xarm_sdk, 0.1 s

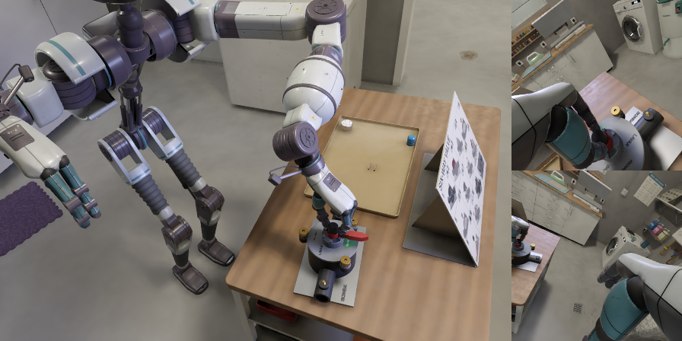R 495 -455 1293, 0 0 -100, 100 0 0, 119, tips 21 -14 152, 30 130 154, 6 130 155. L 796 -17 959, 0 1 -100, -100 -8 0, 9, tips 22 -37 153, 23 -78 154, 9 -56 78. Base. Camera 1124 -569 1795, -52 49 -69, 76 64 -12
right.set_servo_cartesian([494.8, -455.1, 1293.0, 179.9, 0.0, 90.0])
right.set_gripper_position(850)
right.move_thumb(21.3, -13.6, 151.9)
right.move_index(29.9, 129.6, 153.6)
right.move_middle(5.8, 130.3, 154.5)
left.set_servo_cartesian([795.6, -16.6, 959.5, 179.8, 0.4, -85.2])
left.set_gripper_position(64)
left.move_thumb(21.9, -37.5, 152.9)
left.move_index(23.5, -77.6, 154.3)
left.move_middle(8.9, -55.9, 78.4)
base.move(0.0, 0.0, 0.0)

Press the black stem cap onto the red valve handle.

right.set_servo_cartesian([495.8, -454.8, 1293.1, 180.0, 0.0, 90.0])
left.set_servo_cartesian([795.6, -16.6, 962.5, 179.6, 0.5, -85.1])
left.set_gripper_position(0)
left.move_thumb(24.2, -53.7, 148.7)
left.move_index(25.5, -62.2, 149.7)
left.move_middle(8.9, -56.0, 78.3)
base.move(0.0, 0.1, 0.0)
